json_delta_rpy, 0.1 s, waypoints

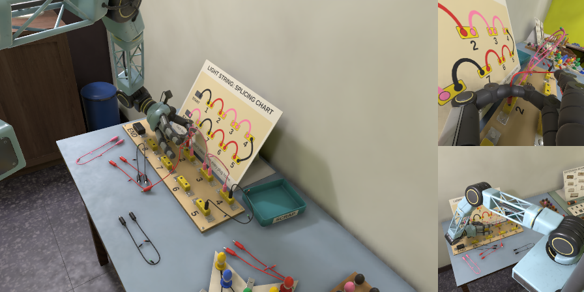R 729 -56 87, -3 -97 -26, -99 -2 16, 0, tips 0 -11 157, 30 95 176, 0 6 160, -30 95 176. Base. Camera -15 -559 751, 70 36 -61, 52 -85 9

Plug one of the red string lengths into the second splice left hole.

{"arm": {"position": {"x": -0.7, "y": -2.7, "z": -4.0}, "rotation": {"roll": 0.3, "pitch": -0.2, "yaw": 0.0}, "thumb": {"thumb_x": 0.0, "thumb_y": 16.0, "thumb_z": -10.9}, "index": {"index_x": 0.0, "index_y": 0.7, "index_z": 0.0}, "middle": {"middle_x": 0.0, "middle_y": -25.8, "middle_z": -18.9}, "ring": {"ring_x": 0.0, "ring_y": 0.5, "ring_z": -0.5}}, "base": {"forward": 0.8, "left": 0.0, "turn_left": 0.0}}
